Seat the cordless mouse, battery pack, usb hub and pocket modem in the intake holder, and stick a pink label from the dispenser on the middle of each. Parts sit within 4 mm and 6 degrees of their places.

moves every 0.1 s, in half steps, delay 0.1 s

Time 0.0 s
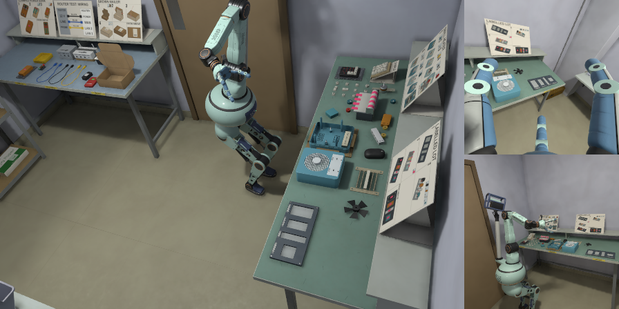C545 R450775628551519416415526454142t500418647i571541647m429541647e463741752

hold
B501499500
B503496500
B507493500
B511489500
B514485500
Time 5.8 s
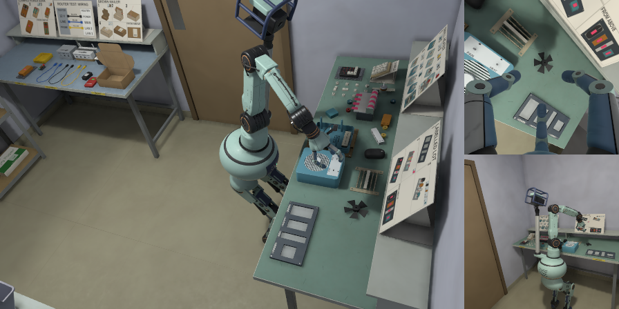C545 R551827540546587480480488403075t500454647i539523646m461523646e481740622

R584560572498474500500
R584560576498474502500
R582558576498476504500
R582560578498478504500
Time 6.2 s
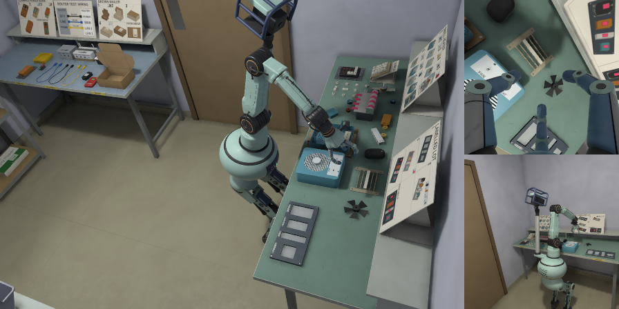C545 R570840557547587488500486401077t500454647i540523646m460523646e486741617

R580560580496480504500
R580562582496482504500
R578562582496484504500
R576562582496484504500
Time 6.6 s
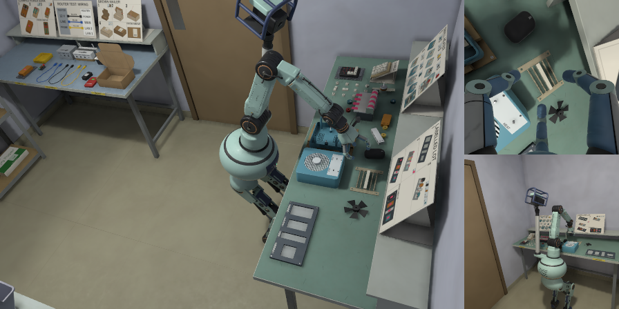C545 R589854577544589492517483403077t500454647i540523646m460523646e501746612

R572558580496486504500
R562552574496488504500
R551542559496492504500
R537532545498494502500
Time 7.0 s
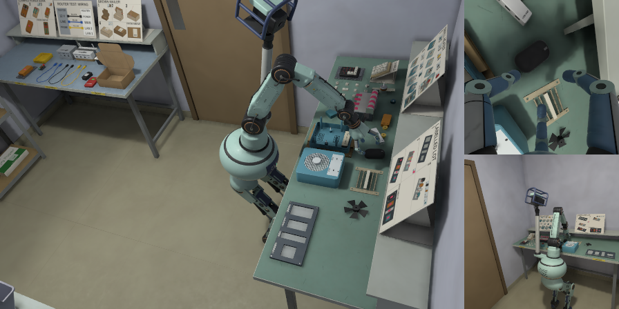C545 R602865592542590493527480406077t500454647i540523646m460523646e512751612

R519518524
hold
hold
hold
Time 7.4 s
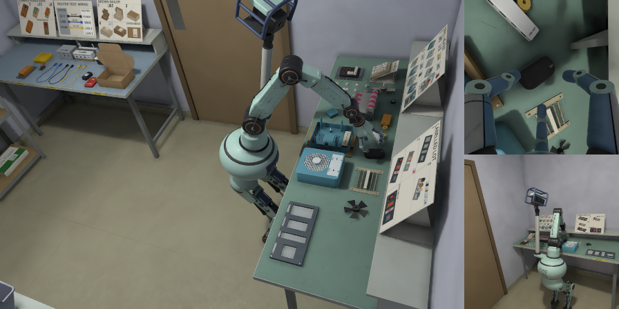C545 R608870598541591493530479407077t500454647i540523646m460523646e517754613

R510516496
R524532497
R532546495
R534550495498502500500
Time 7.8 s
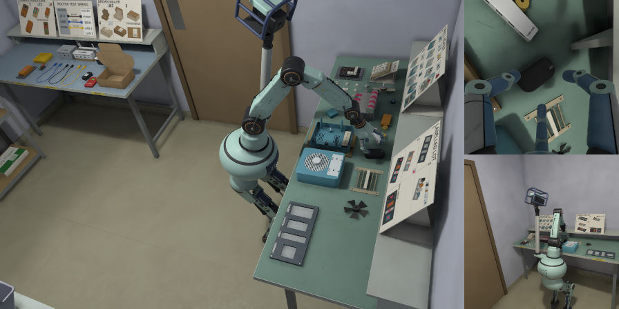C545 R610873598541591493530479407077t500454647i540523646m460523646e521757613

R528546495
R520540496t500506500i495497500m505497500
R512530498t500512500i490494500m510494500
R506520498t500512500i490494500m510494500
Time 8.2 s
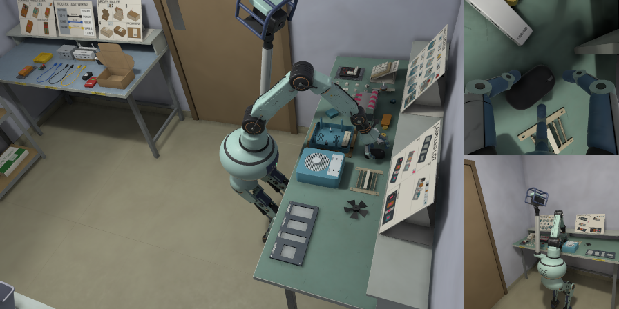C545 R616883597541591492529479407075t500455647i539523646m461523646e529764611

Rt500510500i490495500m510494500
Rt500502499i499499499m502496499
R502504500t500505498i496498498m506492498
Rt500508497i494496497m510489496
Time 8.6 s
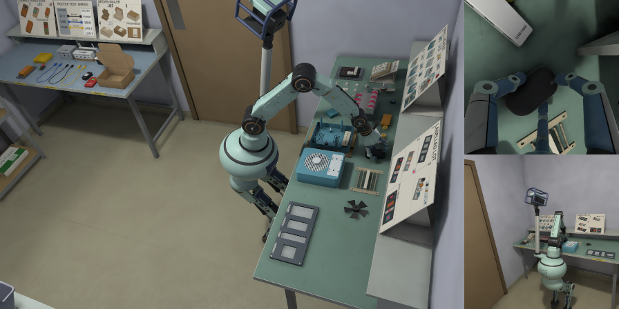C545 R617885596541591492529479407057t500463647i528517646m468522647e531766611

R500502500
R500500500t500511497i493496498m512488496
R500494500m511487497
R500480500t500511498
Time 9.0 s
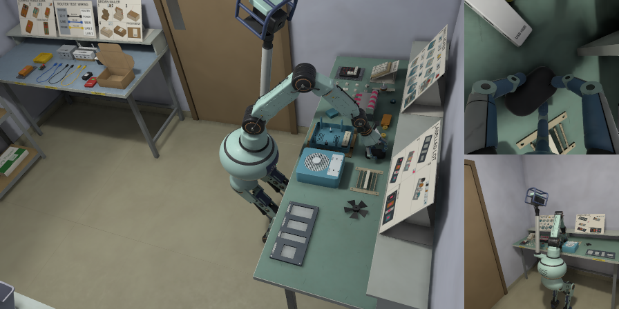C545 R617885596541591492529479407051t500463646i522512643m469522646e531765611

R500466500
R498456500
R500454500m510486496
R500470500
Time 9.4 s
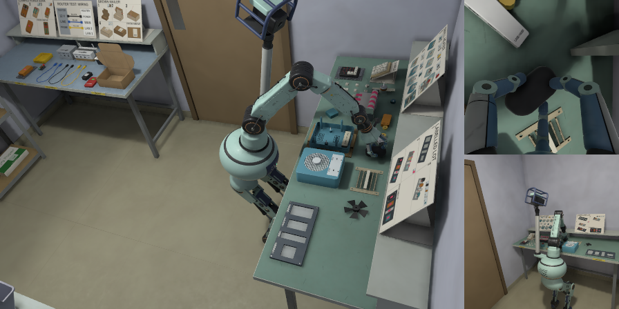C545 R617878596541591492529479407049t500463647i520511643m469522646e527761612

R500488500
hold
hold
R484488488m509485496
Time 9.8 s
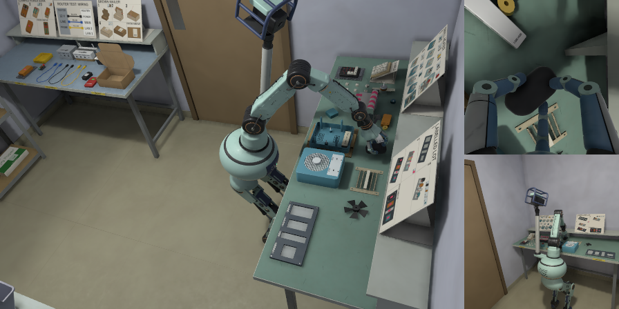C545 R617875596541591492529479407049t500463647i520511643m469522646e526761612

R465474473502502500500
R445462461502504502500
R433458452500506502500
R421458440498506504500
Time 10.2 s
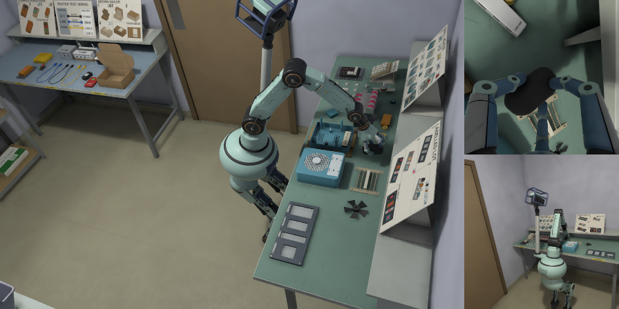C545 R608869590541591492527480406049t500463647i520511643m468521646e516754611

R414462434496506506500
R410468432494508506500
R406472430494508506500
R406480430494508508500
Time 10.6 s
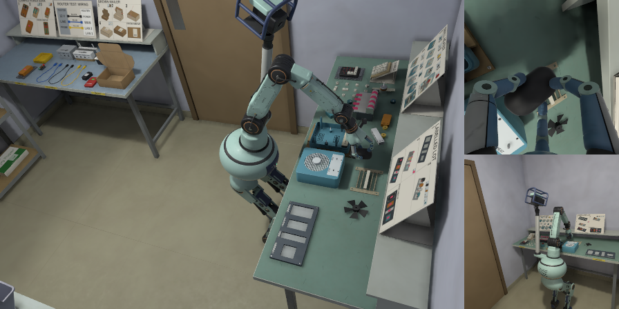C545 R589861576538592487523477405049t500463647i520511643m468521646e502747611

R406484430494510508500
R406490430494510508500
R406494430494508508500
R406500430496508506500
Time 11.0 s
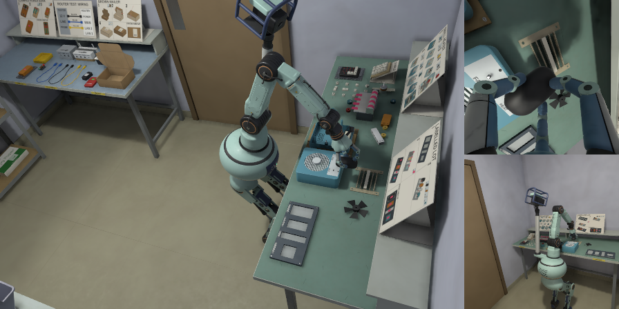C545 R569858560533593481518474405049t500463647i520511643m468521646e493744612

R408504430500508504500
R410508432502506504500m509485496
R412510434504504502500
R414516434506504498500
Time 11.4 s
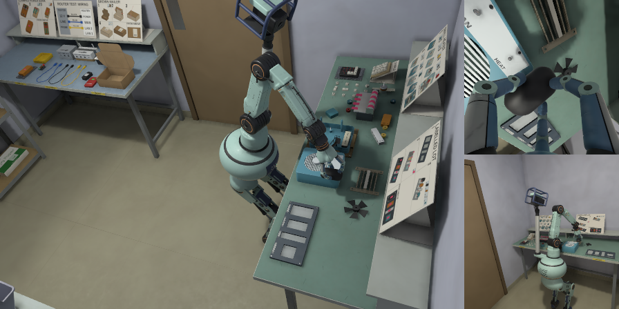C545 R551859547530593480515475404050t500463647i520511643m468521646e490743611

R414520434508504496500
R412526432510504496500
R414530434510504496500
R419536440508504496500
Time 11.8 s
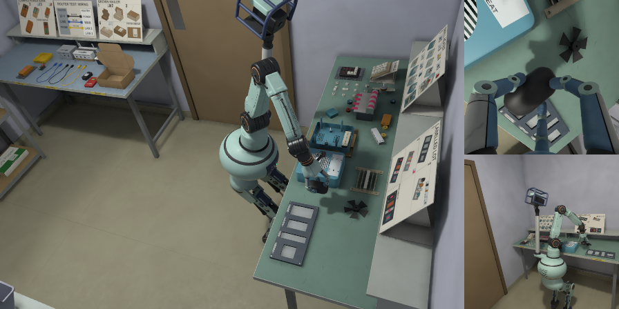C545 R533863533533593485511481403050t500463647i520511643m467520647e490745602

R427538446508504496500
R441534455506502496500
R455528467
R476514483500502500500
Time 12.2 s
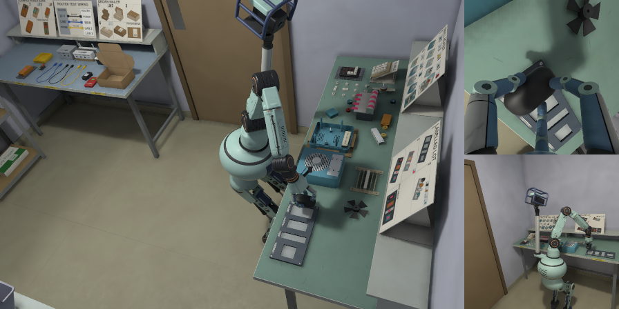C545 R517870521536593491509487401050t500463647i520511643m467520647e488750588

R494504496
R500500500
hold
R500502500
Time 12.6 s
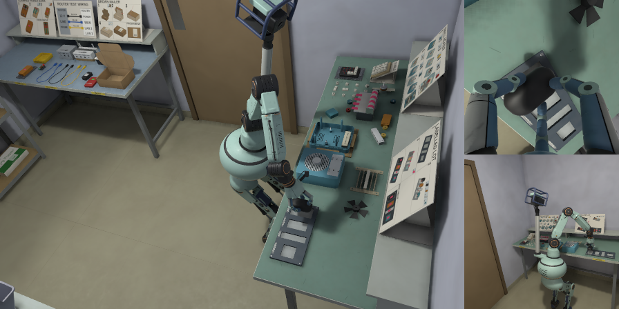C545 R514872519536593491508487401050t500463647i520511643m467520647e488752586

R500514500
R498528500498498502500
R498536500
R500536502
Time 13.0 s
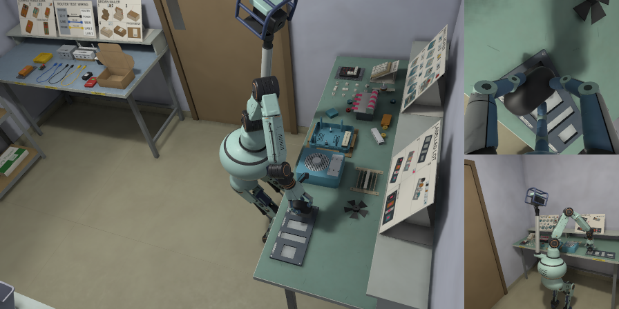C545 R514876519535593490509486401050t500463647i520511643m467520647e488753584

R500530500
R500520498
R502512496
R502504494
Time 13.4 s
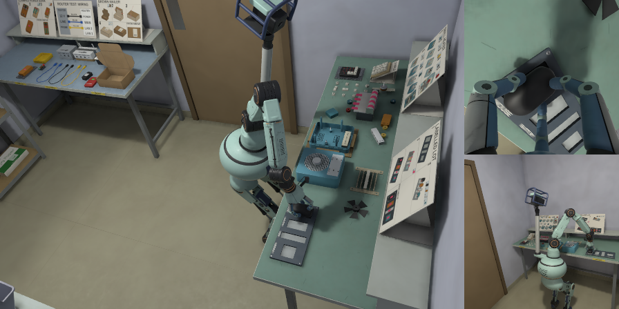C545 R514882519535593490509486401050t500463647i520511643m467520647e489756579

R502502496496500498500
R500502500492500496500
R500504502490500494500
R498506502490500494500
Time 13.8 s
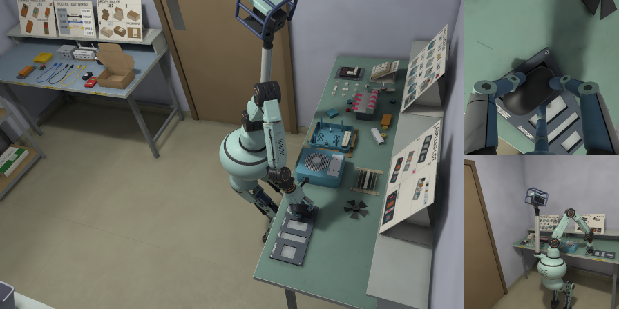C545 R514883518537592487509482402050t500462647i520511643m467519647e489756579

R498506504492500496500
R498504504494500498500
R498504502
hold
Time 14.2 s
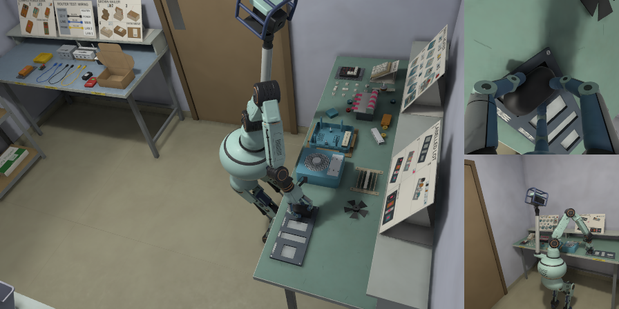C545 R514884519540590482508477403050t500462647i520511643m467520647e489755580

hold
R500502500t500506498m505493498
R500500500t500499500m500499500
R500498500t500498500i502501500m498501500
R500494500t500496500i504502500m496502500
R500484500t500492500i514508502m492504500
R500476500t500492500i515509503m494503500
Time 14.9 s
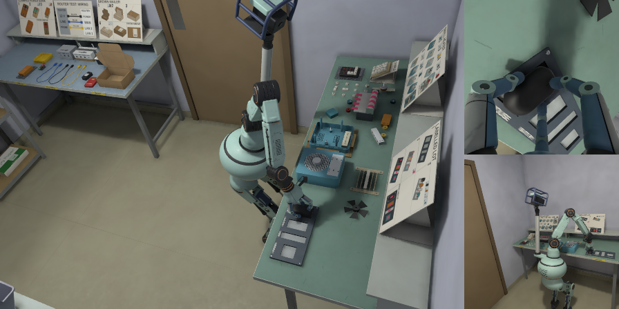C545 R514883519540590482508477403055t500460647i521512643m465521647e488755580

R500472500t500497500i513508503m498501500
R500472500i508505502m500499500
R500484500
R500494500
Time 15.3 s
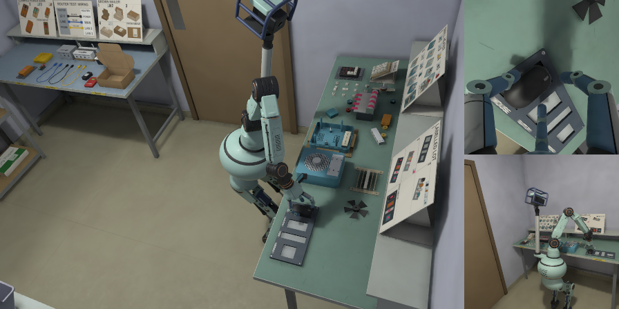C545 R514878519540590482508477403074t500454647i537521646m460524647e488752584

Ri502501500
hold
R502498502t500505500i496497500m504498500
R514486514500494502500i496497500
R529472529498490502500t500505500i496498500m504498500
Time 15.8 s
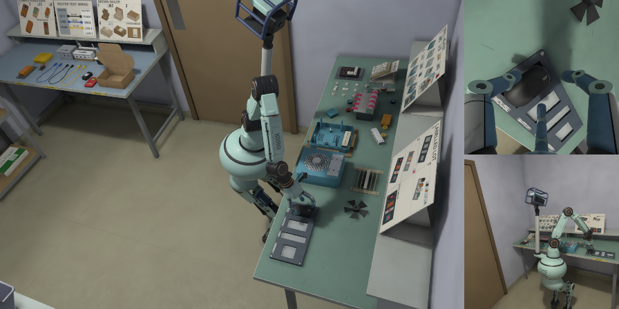C545 R514876519540590482509477403071t500456647i537521646m462522647e488752585

R547460547498484506500t500503499i497499499m504498499
R559454559498480508500t500507499i492496499m508495499
R570454568496476510500t500503500i498499500m503498500
R578458576494474512500t500499501i501500501m499500501
